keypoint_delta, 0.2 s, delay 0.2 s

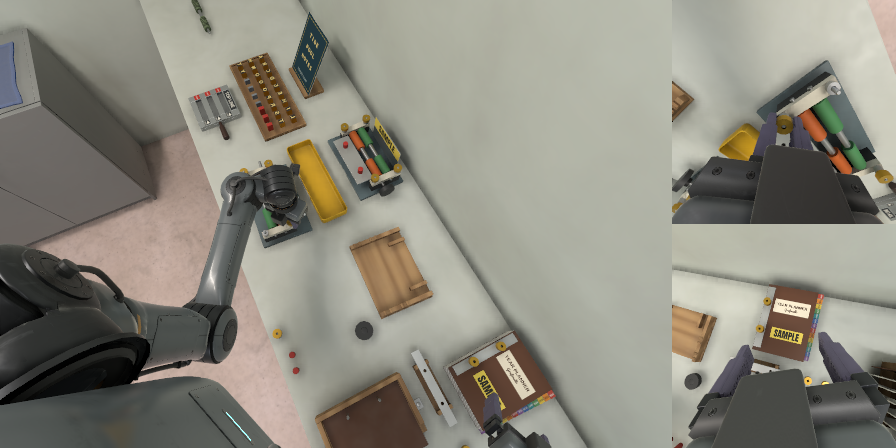R 338 700 -127, 38 82 43, 75 0 -66, 94. L -123 824 332, 0 100 1, -90 0 43, 22. Base. Head 42 69. Camera 902, 0 93 36, 100 0 0

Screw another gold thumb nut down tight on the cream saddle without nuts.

R500500499 L501499499490500500511500497 B500500500
